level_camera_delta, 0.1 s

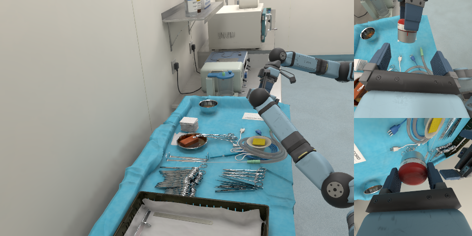R 336 552 1324, -46 77 -44, 5 -47 -88, 61. L 306 535 1207, 30 40 87, 85 30 -43, 94. Camera 742, -4 44 90, 100 10 0

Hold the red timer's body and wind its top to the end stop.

R514493487499491513492 L509515532499502501500
